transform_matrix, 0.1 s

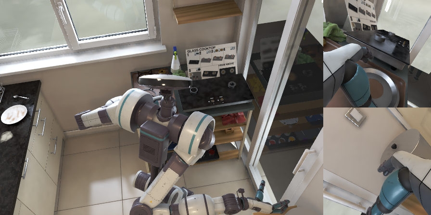R 83 -616 250, 95 -27 -17, -29 -95 -12, 119, tips 21 -14 152, 30 130 154, 6 130 155. L 498 276 28, -6 -79 -61, -98 16 -12, 119, tips 22 32 141, 30 -148 142, 6 -149 143. Base. Camera -701 -526 1660, 54 39 -74, 51 -86 -8
right matrix: 0.132 -0.291 0.948 0.083 -0.164 -0.949 -0.269 -0.616 0.978 -0.119 -0.173 0.250; gripper: 0.119; thumb: 0.021 -0.014 0.152; index: 0.030 0.130 0.154; middle: 0.006 0.130 0.155
left matrix: -0.193 -0.980 -0.056 0.498 -0.588 0.162 -0.792 0.276 0.785 -0.120 -0.608 0.028; gripper: 0.119; thumb: 0.022 0.032 0.141; index: 0.030 -0.148 0.142; middle: 0.006 -0.149 0.143
base: 0.000 0.000 0.000

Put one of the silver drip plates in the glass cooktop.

right matrix: 0.133 -0.291 0.948 0.083 -0.164 -0.949 -0.269 -0.616 0.978 -0.119 -0.174 0.250; thumb: 0.021 -0.013 0.152
left matrix: -0.192 -0.980 -0.054 0.498 -0.592 0.160 -0.790 0.276 0.783 -0.119 -0.611 0.018; thumb: 0.021 0.033 0.141; index: 0.030 -0.149 0.142; middle: 0.006 -0.148 0.142
